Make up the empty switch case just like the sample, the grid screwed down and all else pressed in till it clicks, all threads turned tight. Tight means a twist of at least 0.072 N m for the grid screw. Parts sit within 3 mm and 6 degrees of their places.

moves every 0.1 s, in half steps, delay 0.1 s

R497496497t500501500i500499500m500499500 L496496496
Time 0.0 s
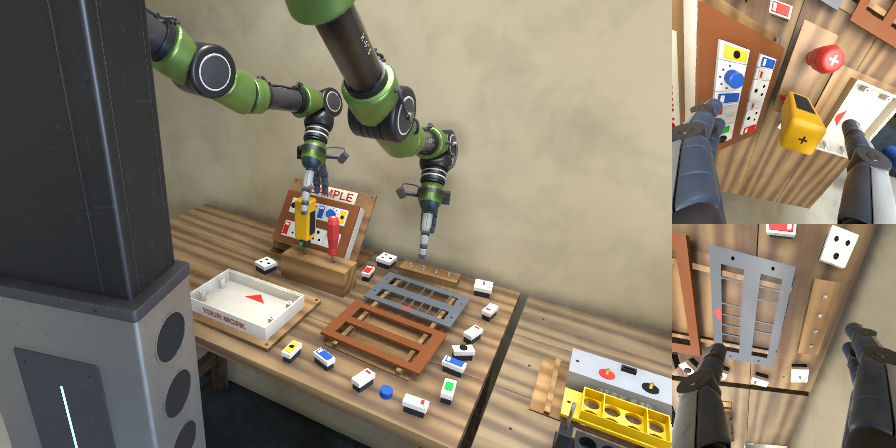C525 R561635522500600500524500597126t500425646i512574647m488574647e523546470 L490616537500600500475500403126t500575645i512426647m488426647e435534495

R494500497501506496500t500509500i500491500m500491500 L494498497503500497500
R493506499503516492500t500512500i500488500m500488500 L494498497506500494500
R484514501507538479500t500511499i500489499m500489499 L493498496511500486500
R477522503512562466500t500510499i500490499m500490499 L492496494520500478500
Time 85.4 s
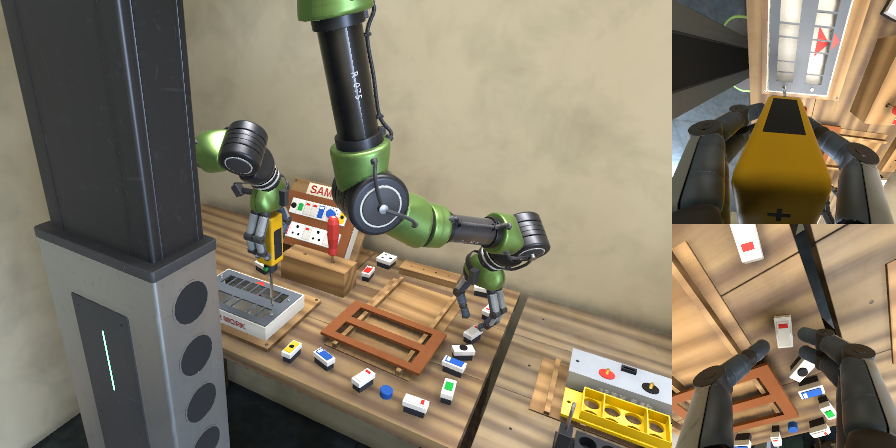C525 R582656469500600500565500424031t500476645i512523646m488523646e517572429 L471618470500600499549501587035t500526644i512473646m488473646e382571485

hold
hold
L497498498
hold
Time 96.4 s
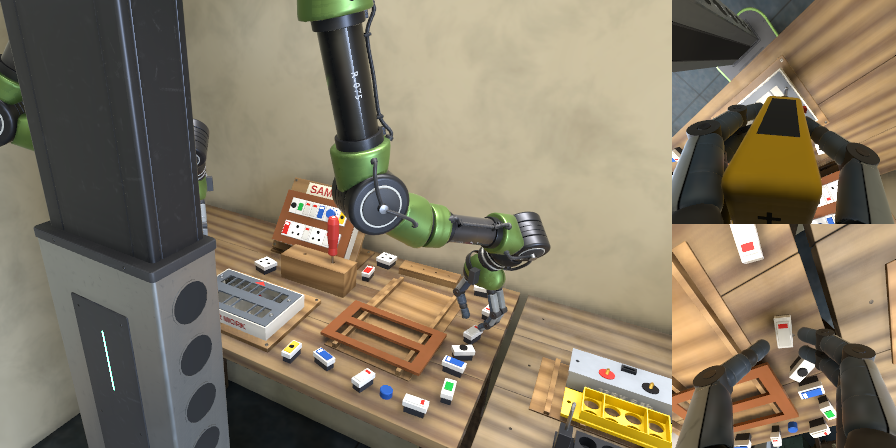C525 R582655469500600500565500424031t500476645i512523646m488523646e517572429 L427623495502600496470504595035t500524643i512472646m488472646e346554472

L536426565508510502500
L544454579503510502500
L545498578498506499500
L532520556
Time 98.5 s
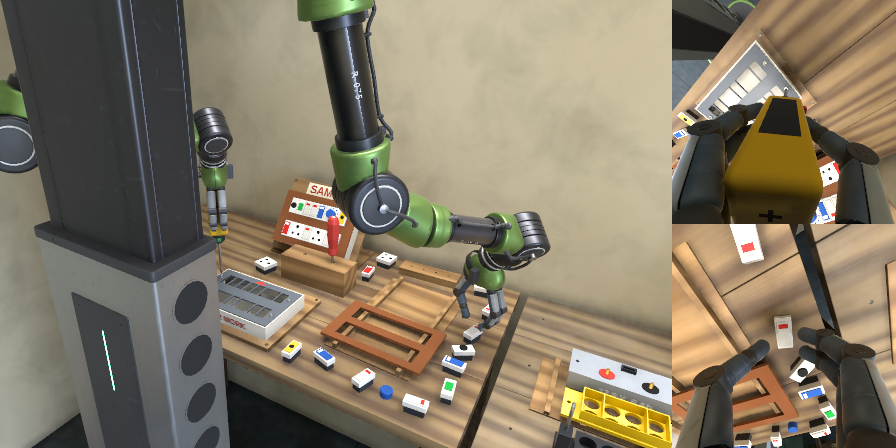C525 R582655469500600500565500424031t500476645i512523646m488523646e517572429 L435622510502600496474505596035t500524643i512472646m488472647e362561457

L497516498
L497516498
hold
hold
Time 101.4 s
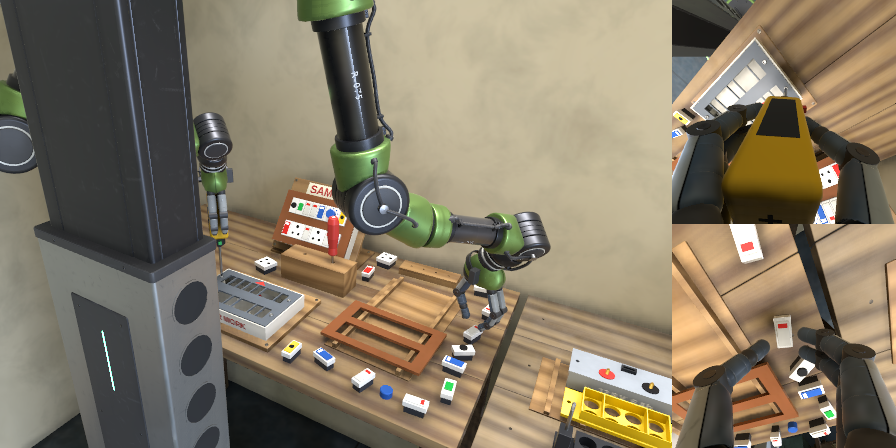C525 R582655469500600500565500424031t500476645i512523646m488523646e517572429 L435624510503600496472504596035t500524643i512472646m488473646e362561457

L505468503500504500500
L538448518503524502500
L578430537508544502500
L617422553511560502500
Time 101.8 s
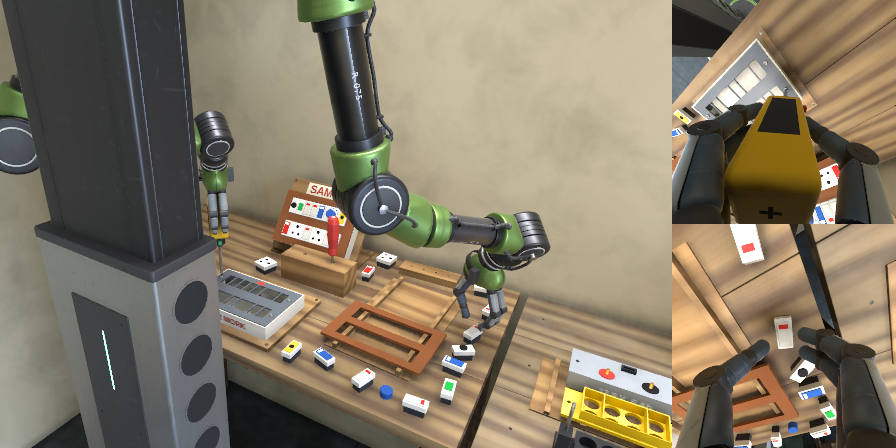C525 R582656469500600500565500424031t500476645i512523646m488523646e517572429 L436623511501600495472505596035t500525643i512472647m488473647e363562458

L634442556506564501500
L642464558504564500500
L646472563503562499500
L645478565500564500500
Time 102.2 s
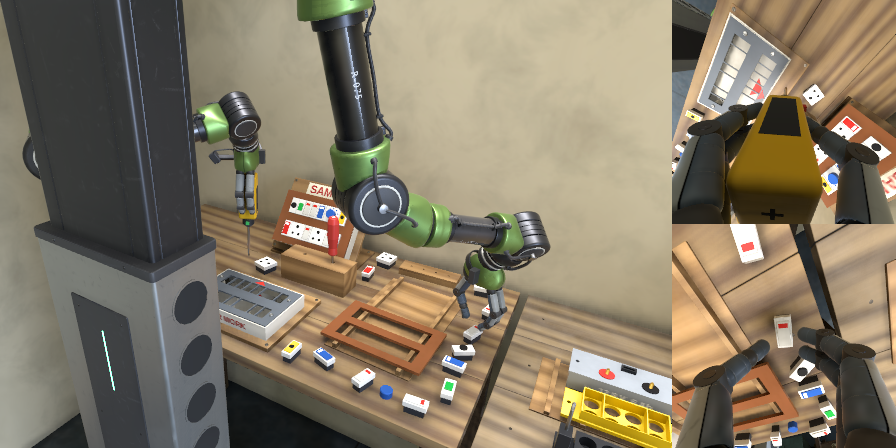C525 R582655469500600500565500424031t500476645i512523646m488523646e517572429 L455613519500600499504501600035t500525643i512472647m488473647e378569465

L642488563495564501500
L622506553492556502500
L598522542492546502500
L561528527493530500500
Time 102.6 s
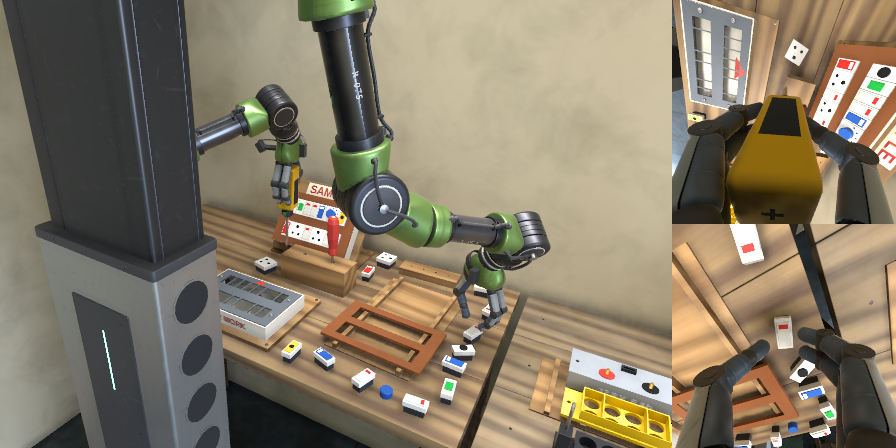C525 R582656469500600500565500424031t500476645i512523646m488523646e517572429 L478611529498600497537503593035t500525643i512472647m488473647e398573475

L530526513
hold
L498508499
hold
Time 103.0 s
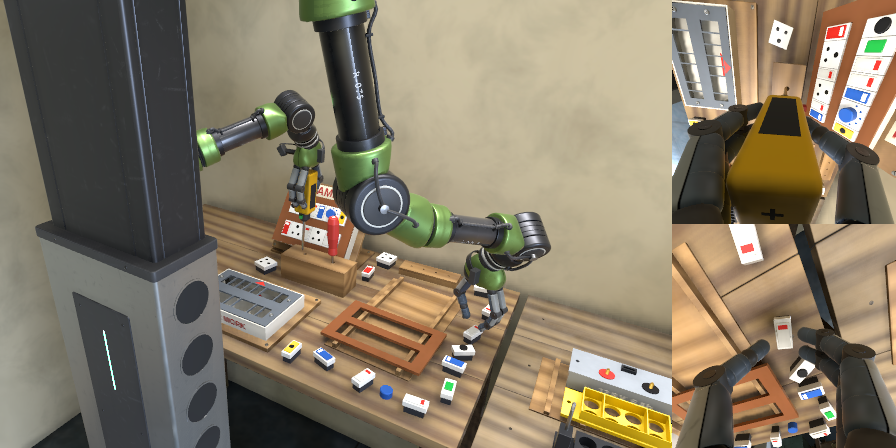C525 R583656469500600500565500424031t500476645i512523646m488523646e516572429 L486615533496600494549507587035t500525643i512472647m488473647e405573479

hold
hold
hold
hold
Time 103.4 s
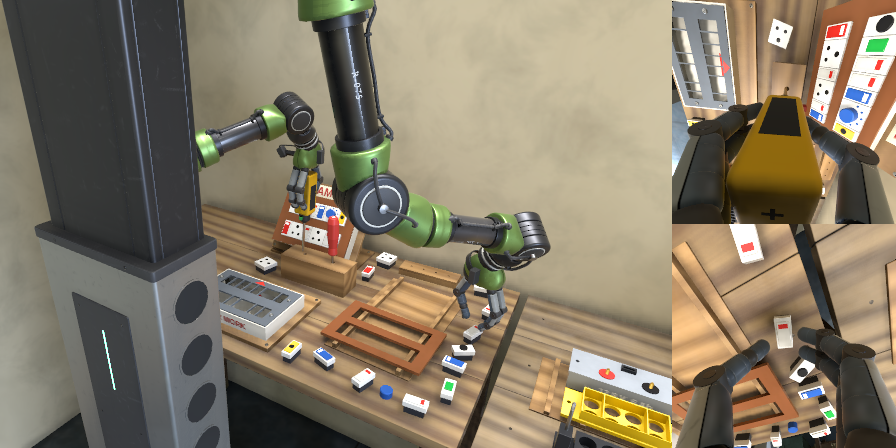C525 R582656469500600500565500424031t500476645i512523646m488523646e517572429 L486616532497600494549506587035t500525643i512472647m488473647e404573478

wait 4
L496496500
hold
hold
hold
L497500498499504497500
L497506498500506496500
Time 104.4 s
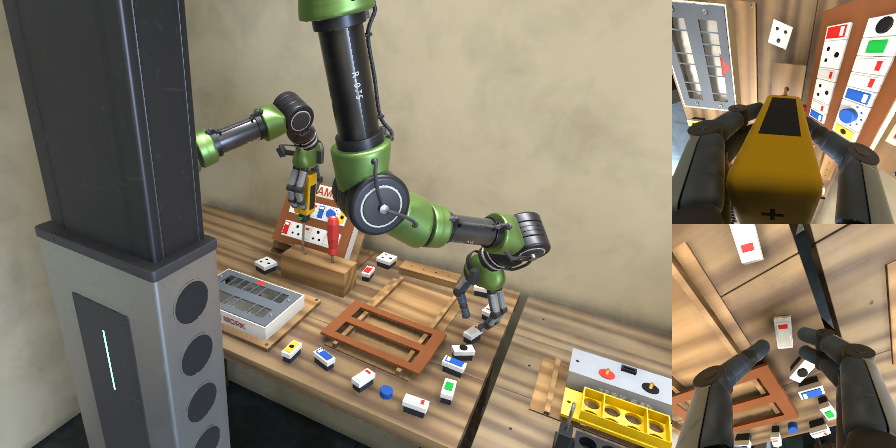C525 R582656469500600500565500424031t500476645i512523646m488523646e517572429 L486616533497600494549506587035t500525643i512472647m488473647e404573478

L498512499
L498516499
L498514499
L498510499499500497500
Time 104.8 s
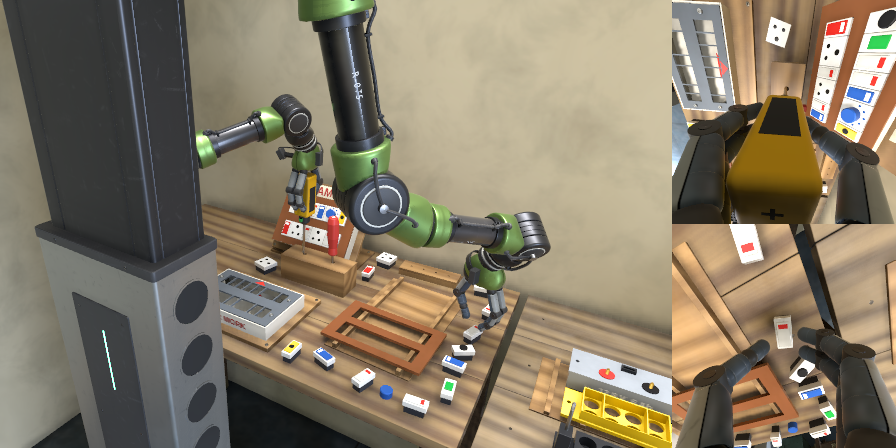C525 R582656469500600500565500424031t500476645i512523646m488523646e517572429 L486617532498600495551505586035t500525643i512472647m488473647e403573478

hold
L497502498
hold
hold
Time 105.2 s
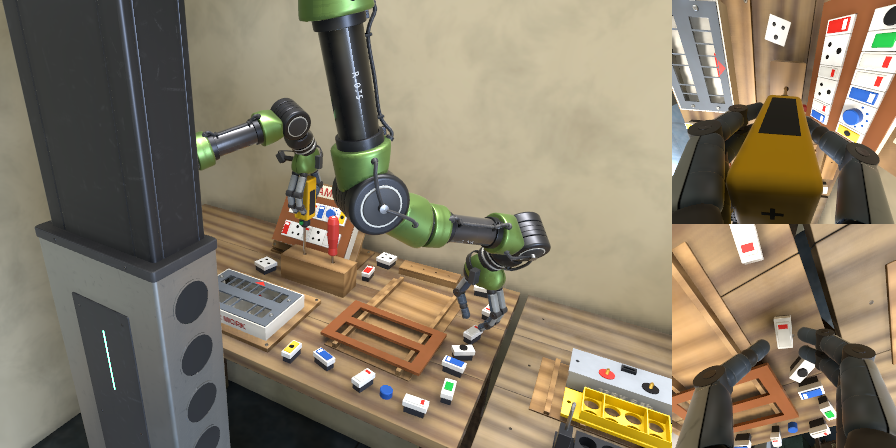C525 R582656469500600500565500424031t500476645i512523646m488523646e517572429 L486619532499600494552505586035t500525643i512472647m488473647e403573477

hold
L497508501
L497522501
L497540501
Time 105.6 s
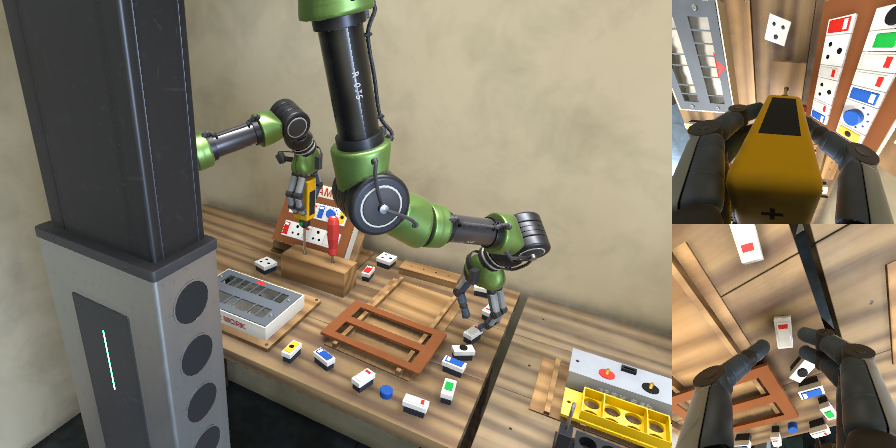C525 R582656469500600500565500424031t500476645i512523646m488523646e517572429 L486620532500600494552505586035t500525643i512472647m488473647e402573477

L497558498
L495574497
L490588497
L497552501
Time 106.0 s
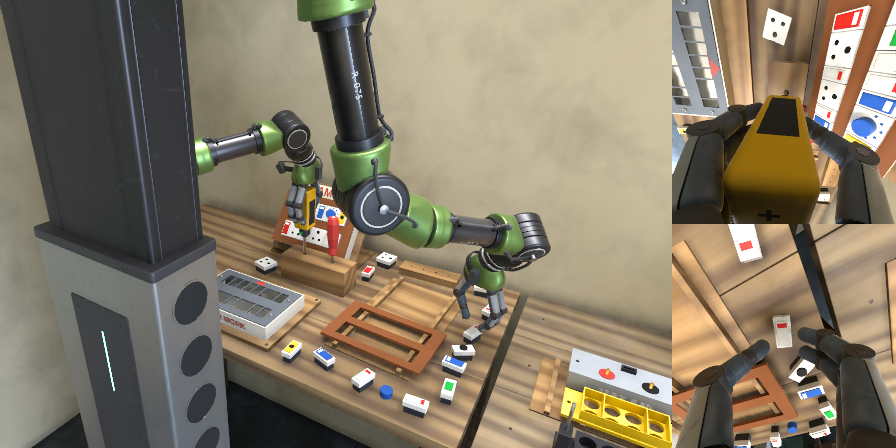C525 R582656469500600500565500424031t500476645i512523646m488523646e517572429 L486628532499600494551505586035t500524643i512472646m488472646e403573477

L497528498
hold
hold
L497500498
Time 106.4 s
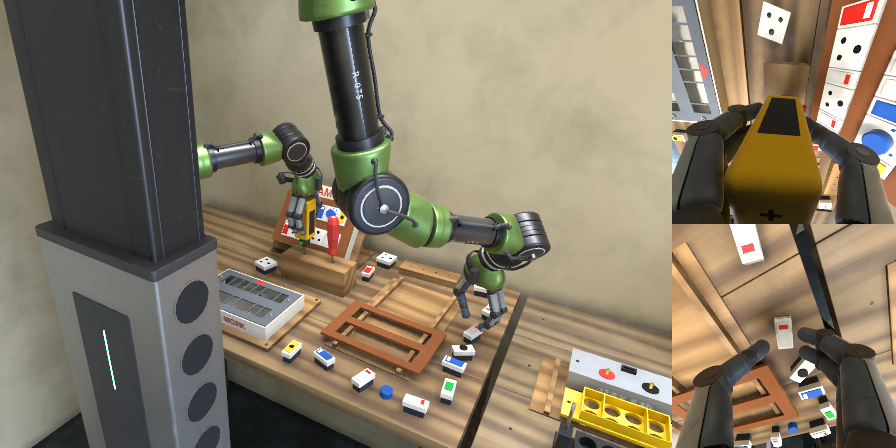C525 R582656469500600500565500424031t500476645i512523646m488523646e516572429 L486633533500600494552505586035t500524643i512472646m488472646e402573477

hold
hold
hold
R498508499
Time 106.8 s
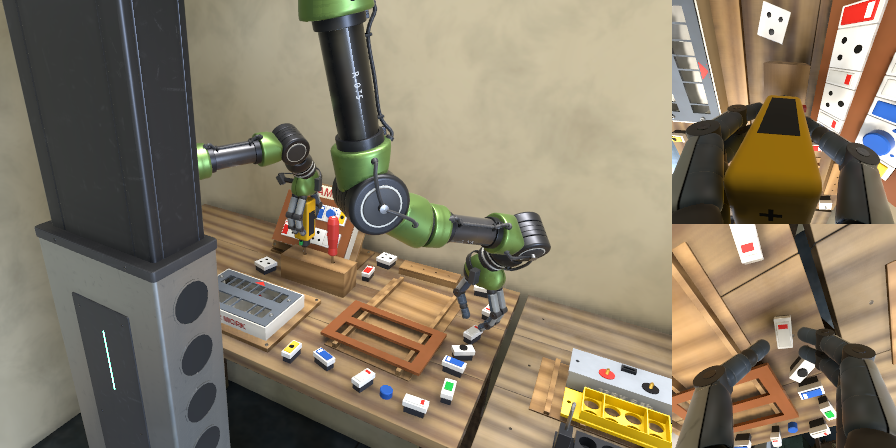C525 R582656469500600500565500424031t500476645i512523646m488523646e517572429 L486633533500600494552505586035t500524643i512472646m488472646e402573477

R498518499
R498532499
R497540501t500504500i500497500m500496500
R497536501t500505500i500496500m500495500
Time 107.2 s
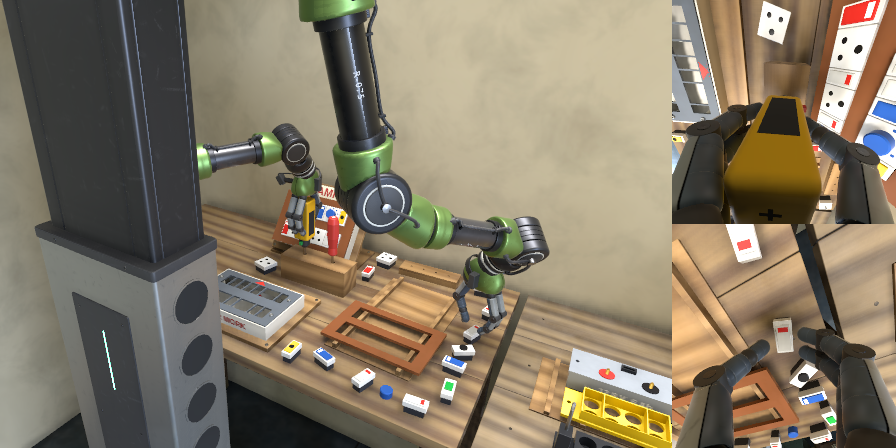C525 R582659469500600500565500424030t500476645i512523646m488523646e518571430 L486633532500600494552505586035t500524643i512472646m488472646e402573477

R498526499t500505500i500496500
R497514498501500498500t500505500i500496500m500495500
Rt500504500i500496500m500495500
Rt500501500i500501500m500499500
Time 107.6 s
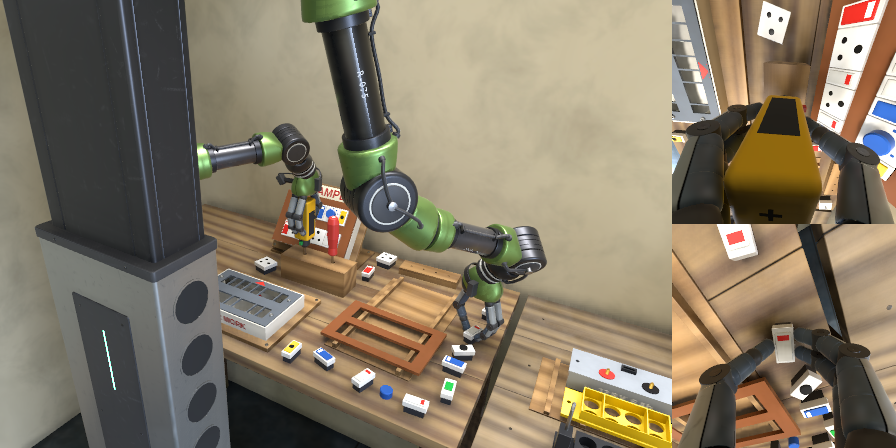C525 R583663469500600500565500424020t500481646i512518646m488518647e520571430 L486633532500600494552505586035t500524643i512472646m488472646e402573477

Rt500505498i500497499m500497499
Rt500511495i500493497m500493497
Rt500514494i500490496m500490496
Rt500512495i500490497m500490496
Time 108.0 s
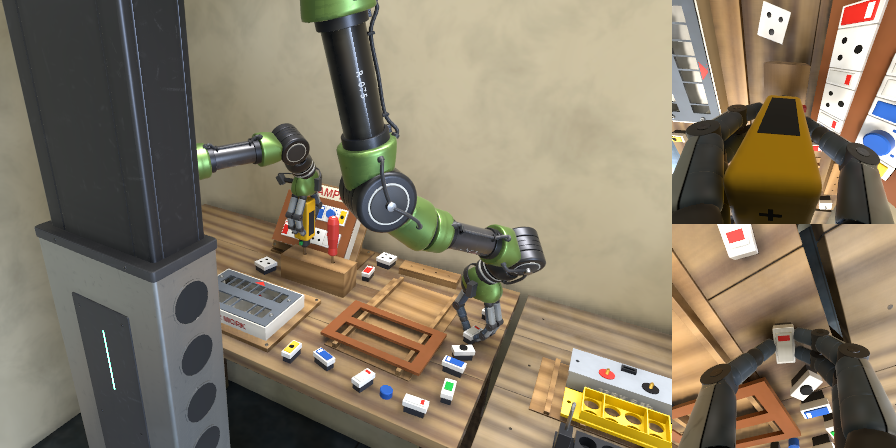C525 R582663469500600500565500424017t500483645i512518646m488518646e519571430 L486633532500600494552505586035t500524643i512472646m488472646e402573477

Ri500490497m500489496
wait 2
R498494499 L498500499t500482493i500517495m500517495
R498488499 Lt500501500i500501500m500501500
R497468501 Lt500501500i500499500m500499500
R489448503 Lt500502500i500497500m500497500
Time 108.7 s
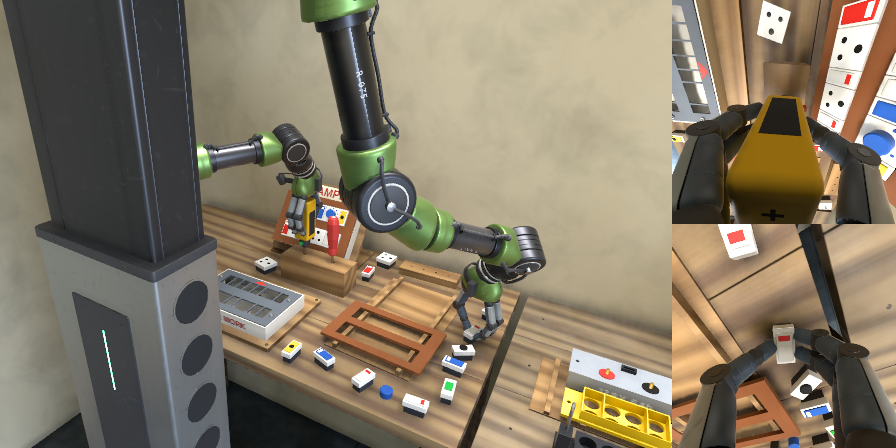C525 R582663469500600500565500424017t500484644i512518646m488517646e519571430 L486633533500600494552505586038t500526643i512471647m488471647e402573477

R448440518494498499500 L496496500t500502500i500496500m500496500
R402442533488496497500 L496488500t500507501i500494500m500493500
R360452545485494498500 L496468500t500508502m500495500
R340458547485494498500 L496444500t500507502i500497500
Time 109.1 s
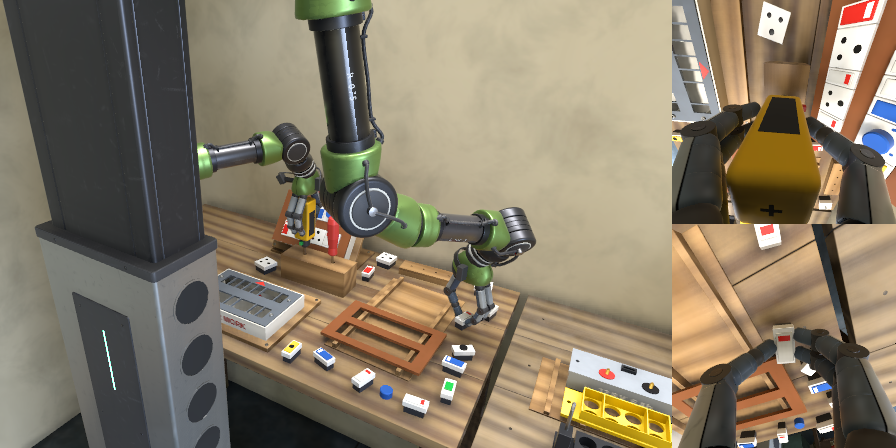C525 R574654472501600496566497425017t500484644i512518646m488517646e511572428 L486633533499600494552505586048t500531644i512466647m488466647e402573477

R332464545488494497500 L498406499i500499500
R330468544489494498500 L497376501500496500500t500501501i500501500m500501500
R330474544494492499500 L491370507492476498500
R331478542497492501500 L481386517484452495500
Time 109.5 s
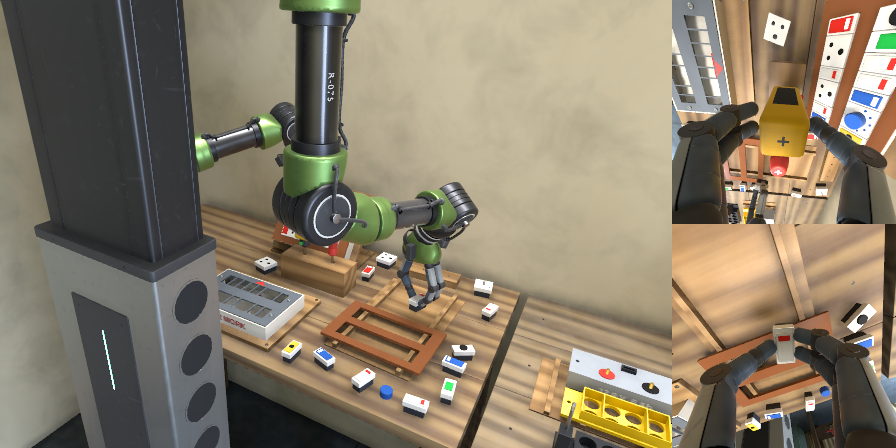C525 R549649479503599489568490428017t500484644i512518646m488517646e495573420 L485618533500600494551505586054t500536646i512464647m488465647e402573477

R330482541502488504500 L472420528476424490500i500501500
R330482541504486505500 L465452535470404484500
R327484537508484507500 L465474540469390482500
R326484535509482508500 L467486541470386480500
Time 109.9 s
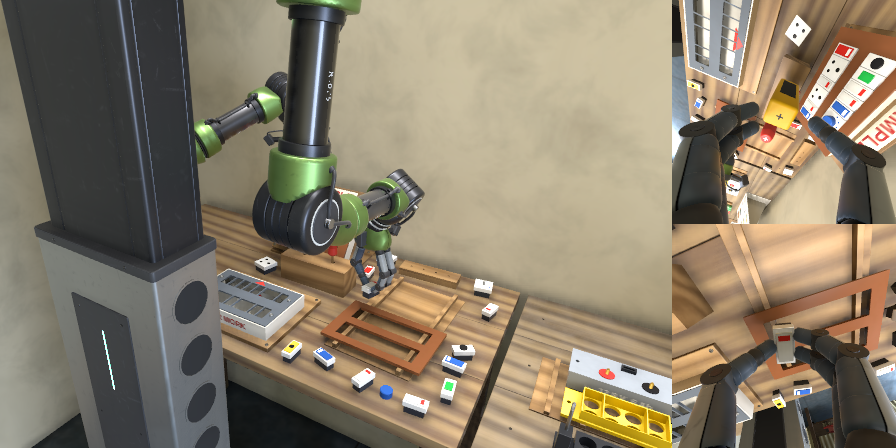C525 R523646486504599489573490432017t500484644i512518646m488517646e490572409 L482606537511598483514515598054t500536646i512465647m488465647e406573480

R325486529510480511500 L468494542470384480500
R326488527510478511500 L471498541473384479500
R326490527509478508500 L472508539473382479500
R325494529509480505500 L474514536473382479500
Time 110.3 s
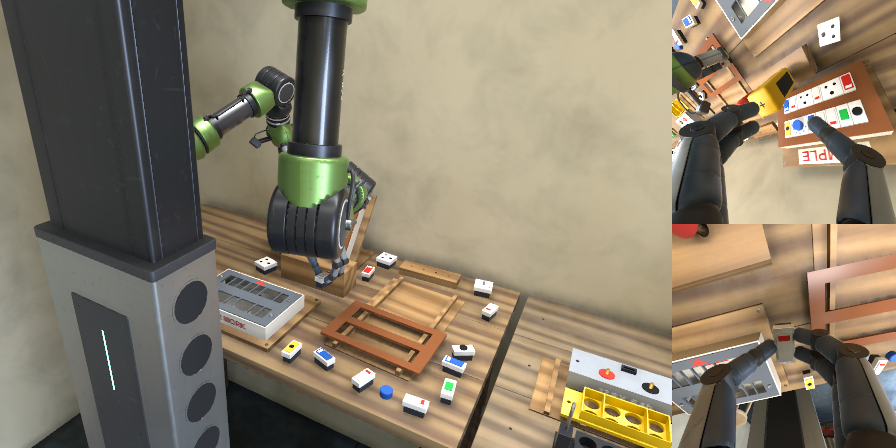C525 R496643491501600493580495440017t500484644i512518646m488517646e494571401 L477605543534592482458532585053t500536646i512465647m488465647e407573481

R324498531508482502500 L472524532470384480500
R327502533508484502500 L469532526469384482500
R344508529508488502500 L467542517468384483500
R369518521508492502500 L464552509467384485500
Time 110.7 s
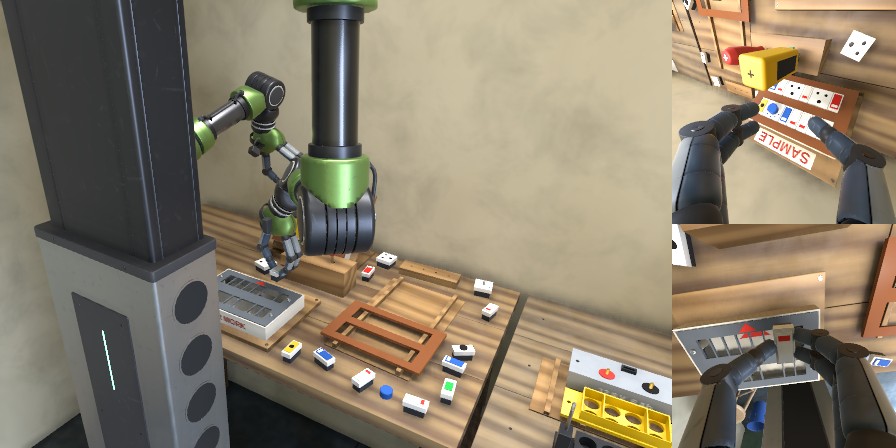C525 R469643496501600497586497448017t500484644i512518646m488517646e503571405 L474608549552586495422549538053t500536646i512465647m488465647e406573481

R410522512505494503500 L462562501465384489500
R448520506 L462570494464384495500
R477514503 L459578487461384500500
L460582481460384504500
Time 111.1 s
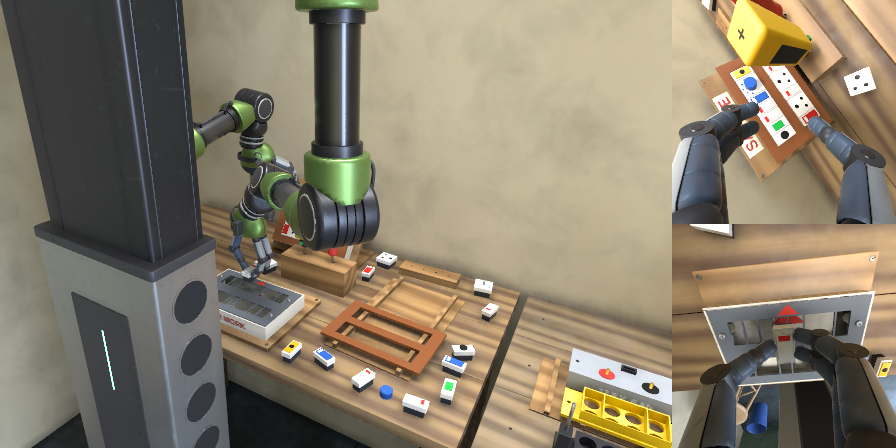C525 R455646498501600499587499451017t500484644i512518646m488517646e504573412 L468618550554583513420556476053t500536646i512465647m488465647e403573477

L461586479461384507500
L464586479463384508500
L468582479464384506500
L474574480466382503500
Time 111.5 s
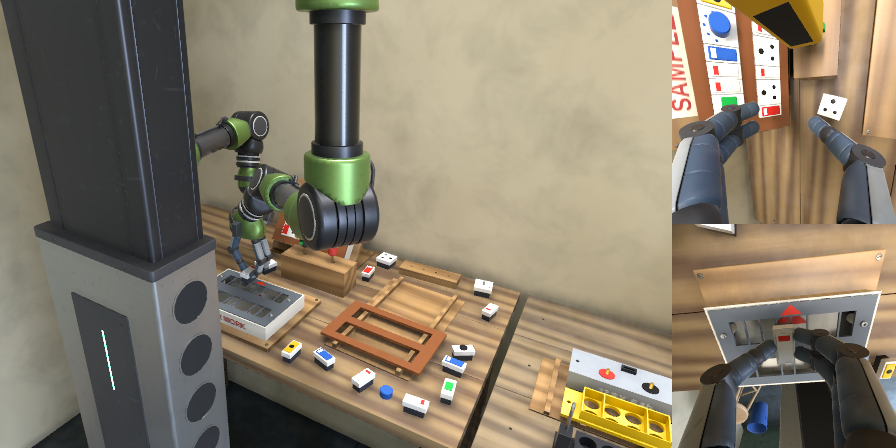C525 R455647499500600500587500451017t500484644i512518646m488517646e504573413 L462632547539589525452543424053t500536646i512465647m488465647e401573475

L479568481465382500500
L483562481464382498500
L488558477463384497500
Rt500510497i500489497m500489496 L490556473461386496500
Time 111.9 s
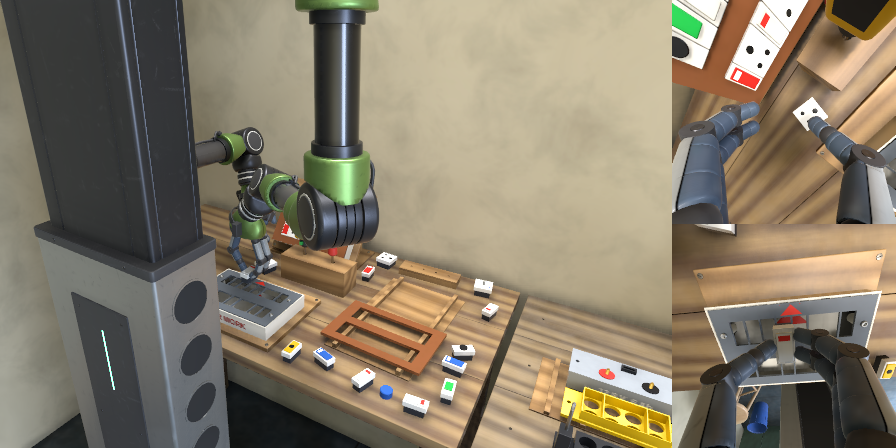C525 R454647499500600500587500451017t500484644i512518646m488517646e504573413 L459643545522594527509526404053t500536646i512465647m488465647e401573474

L494556471459392494500
L497556470460402493500
L500546477469430493500
L499534486481458496500
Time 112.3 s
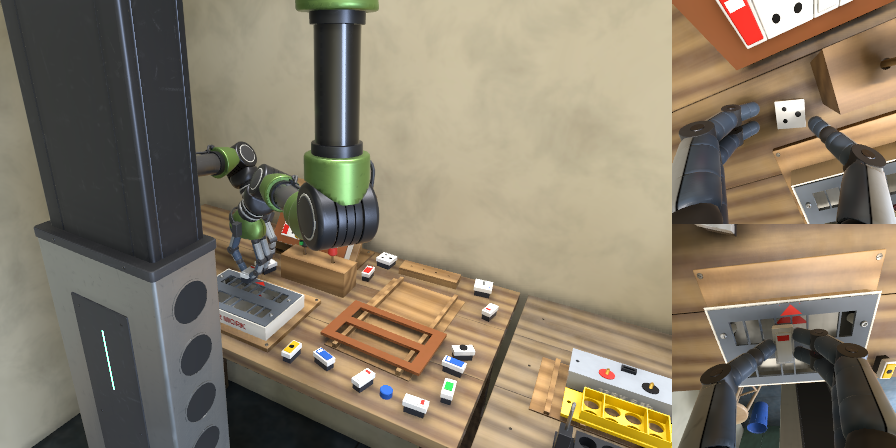C525 R455647499500600500587500451017t500483645i512517646m488517646e504573413 L458652540511598515561505421053t500536646i512465647m488465647e400573473

L500518493
hold
L499502497
hold
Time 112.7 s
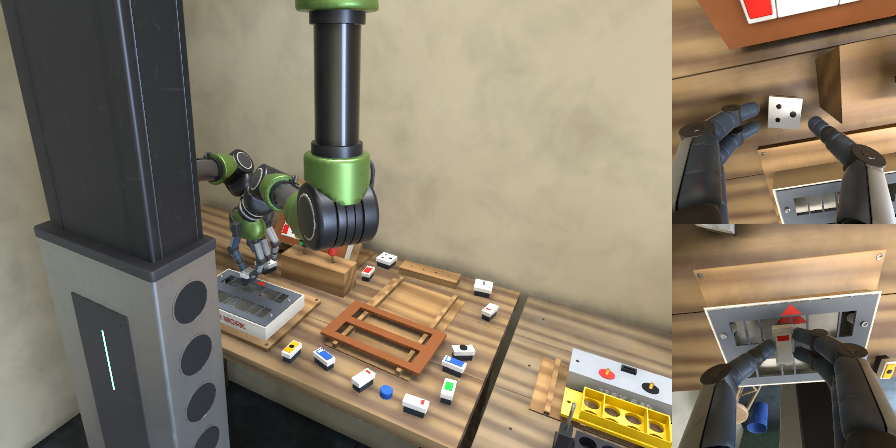C525 R455647499500600500587500451017t500483645i512517646m488517646e504573413 L458656539511599511571500429053t500536646i512465647m488465647e401573473

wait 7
R499500497 L501498498
hold
hold
R501506498 L501498498
R501512498
R501522498503498499500
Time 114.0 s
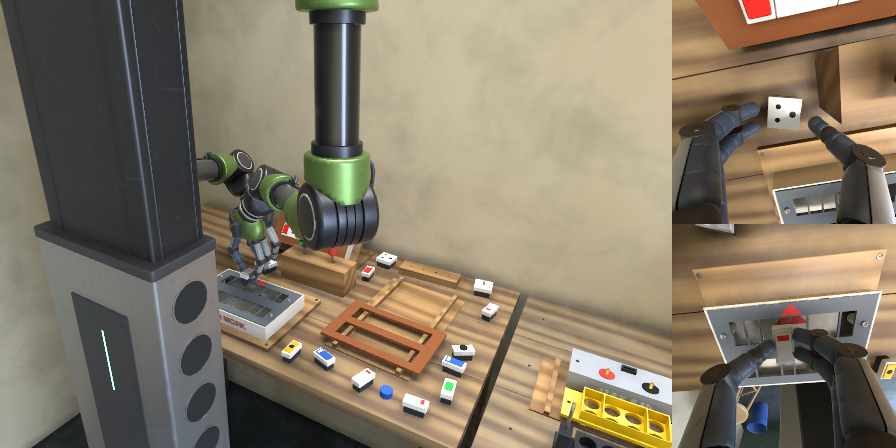C525 R455647499500600500587500451017t500483645i512517646m488517646e504573413 L458655539511599511571500429053t500536646i512465647m488465647e401573473

R499526497
R499526497
R499524497
R501518498
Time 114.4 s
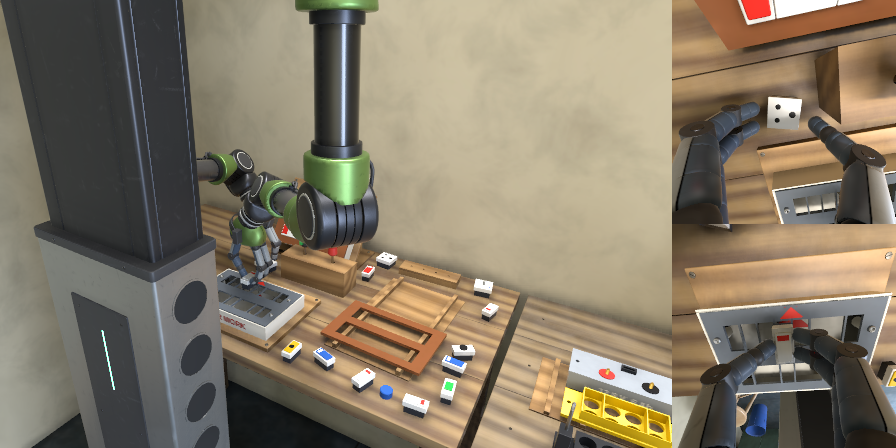C525 R455651499500600501588500452017t500483645i512517646m488517646e504573414 L458655539511599511571500429053t500536646i512465647m488465647e401573473

R501514498
hold
hold
hold
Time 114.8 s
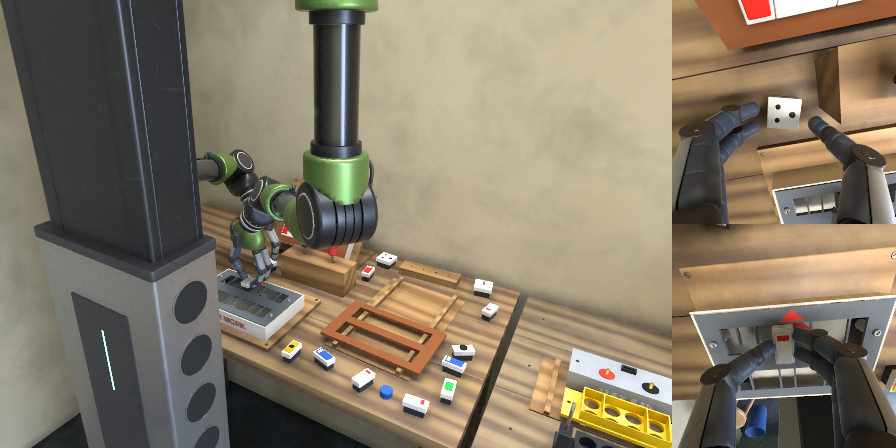C525 R455653499500600501588500452017t500483645i512517646m488517646e503573414 L458655539511599511571500429053t500536646i512465647m488465647e401573473

R499502497t500509497i500493497m500493498 L499510497500498500500
R499500497t500503499i500497499m500497499 L499520497
R499498497t500499500i500501500m500501500 L499534497
R499494497t500498500i500502500m500502500 L499542497500498500500t500496500i500504500m500504500
R499476497t500497500i500503500m500503500 L499538497t500495500i500505500m500505500
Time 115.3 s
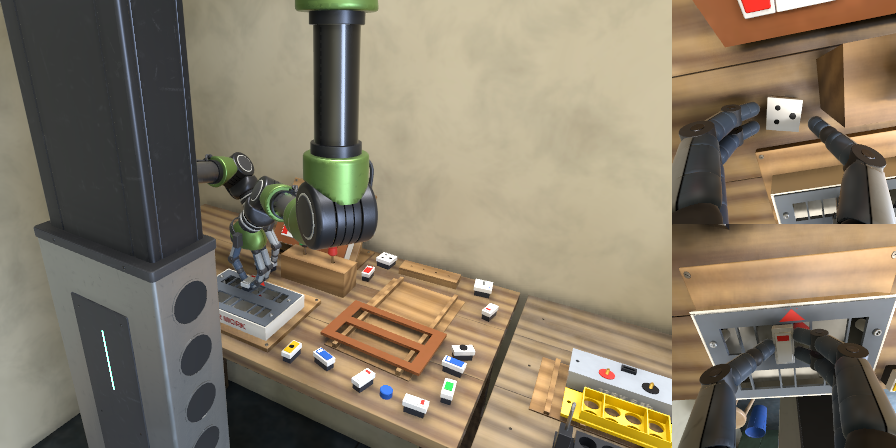C525 R455653499500600501588500452019t500482645i512518646m488518646e503573414 L458658539511599511571500430053t500536646i512465647m488465647e401573474

R499458497t500496500i500504500m500504500 L499528497t500495500i500505500m500505500
R502452497497500494500 Lt500494500i500505500m500505500
R506460494493500489500t500497500 L499506497t500498500i500501500m500501500
R515476490490502482500i500502500 Lt500495498i500504499m500504499
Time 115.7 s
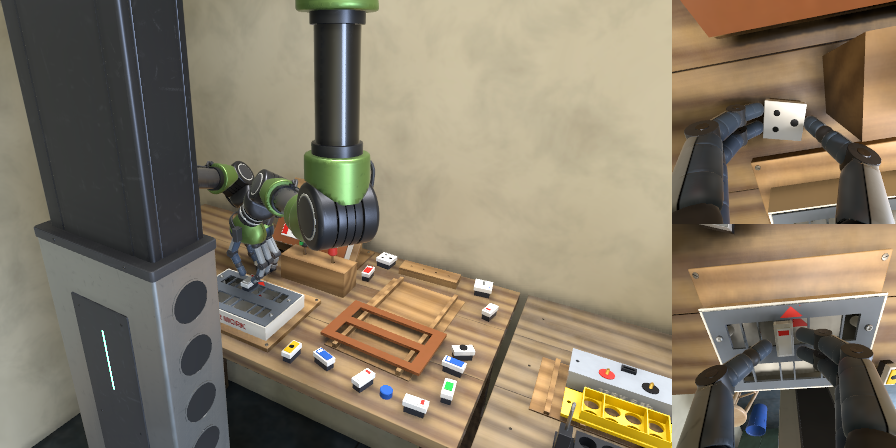C525 R455649499501600501588500452027t500478645i512522646m488521646e504573413 L458663539511599511572500430043t500530646i512470647m488470647e402573475

R522488487489502480500m500501500 Lt500490497i500508498m500508498
R522500487487502478500 Lt500486495i500511497m500512497
R515506490488502481500
R509514493490502485500 Lt500487497i500511498
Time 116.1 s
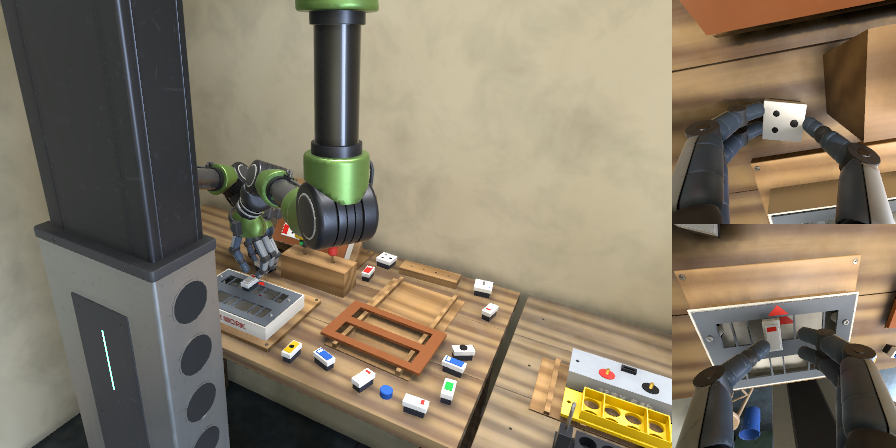C525 R458646497510599495587488452030t500476645i512523646m488523646e504573415 L458663539511599511572500430040t500528645i512471646m488471646e402573475

R505520496
R504526493
R504528493
R502528492
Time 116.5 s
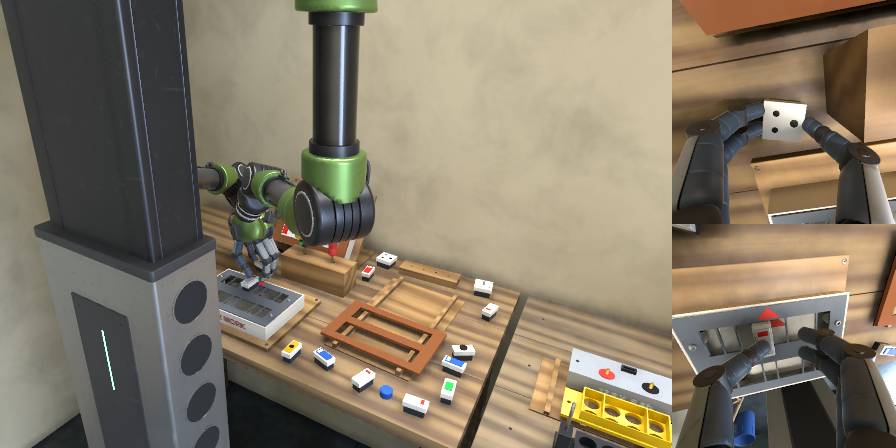C525 R459648496517598490585481452029t500477645i512523646m488523646e502573417 L458663539511599511572500430039t500528645i512472646m488471646e402573475

R502526492t500498501
R505524491
Rt500496502
Rt500495502
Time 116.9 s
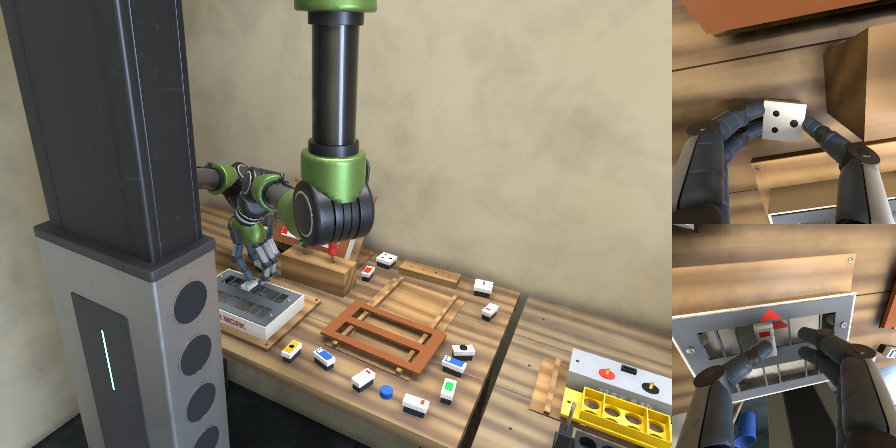C525 R459650496516598492586482452027t500479644i512523646m488523646e502573417 L458663539511599511572500430039t500528645i512472646m488471646e402573475

Rt500495502
hold
Rt500495502
Rt500494503
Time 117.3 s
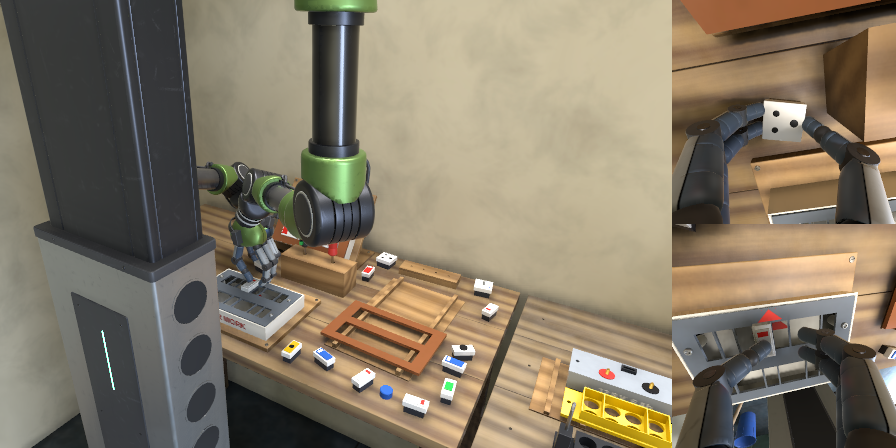C525 R459651496516598492586482451029t500477644i512523646m488523646e502573417 L458663539511599511572500430039t500528645i512472646m488471646e402573475

hold
Rt500494503 L500498500
R505508491 L500494500
R511498490t500484502i500508501m500509501 L500478500
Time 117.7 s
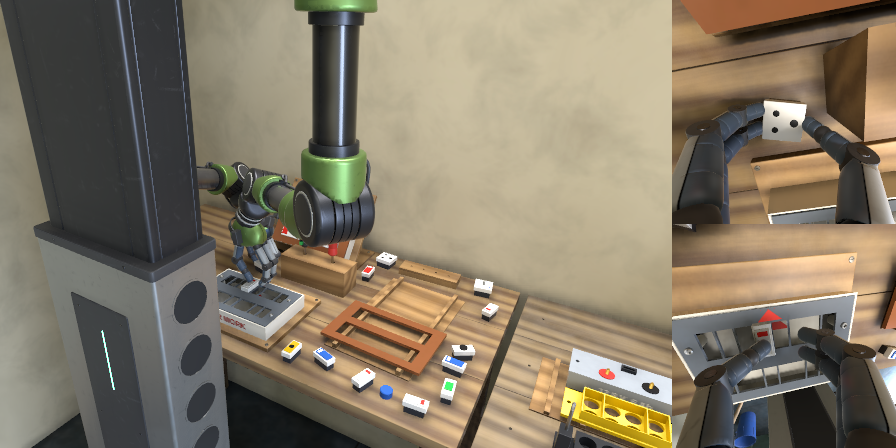C525 R459651496516598492586482451029t500477645i512523646m488523646e502573417 L458663539511599511572500430039t500528645i512471646m488471646e402573475

R520484489496500500500t500479501i500511500m500512500 L499456497503504499500
R548474482494504503500t500478500m500510500 L495442488512522500500
R588466473493508508500t500483500 L491440472530554501500
R626466460491512511500t500500499i500502500 L488446458543586502500
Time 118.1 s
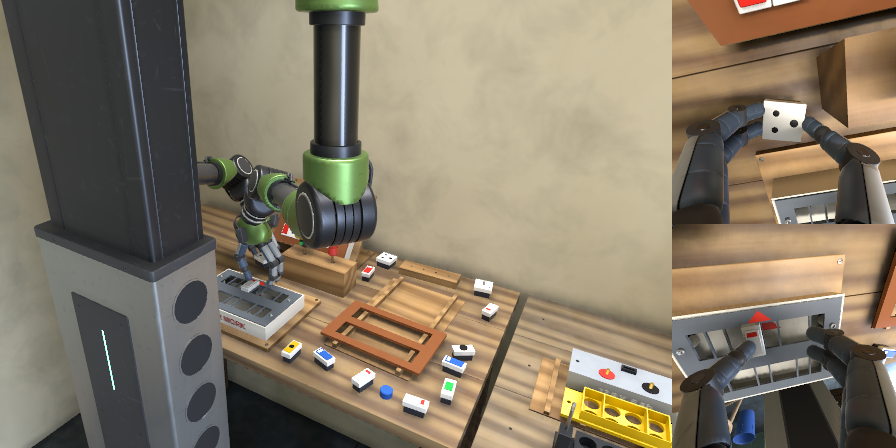C525 R463649495515598489585482451059t500457646i512533646m488533646e503573415 L458657538512598514568502427039t500528645i512471646m488471646e401573473

R649470448492514514500t500508499 L489454447551606504500
R656480441493514517500t500509499 L493458445551614504500
R657490435493514517500t500506500 L498462445547618507500
R655500434492512514500 L501466447543620509500
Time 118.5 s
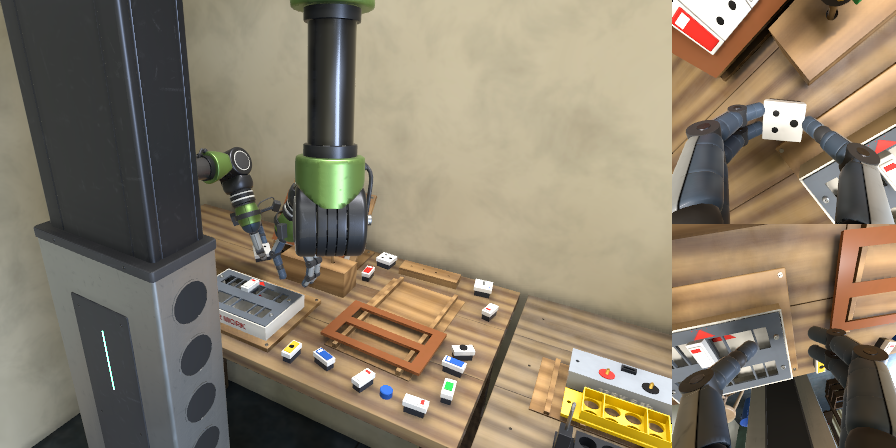C525 R486644487505599484583487446055t500462645i512534647m488534646e501571403 L457650531522593530520526405039t500528645i512471646m488471646e394572464

R653510433491510511500 L506468450541620513500
R652518432492506509500 L509470454539620516500
R650526426492502509500 L513472454538620518500
R647526420499496506500 L516474456534622520500
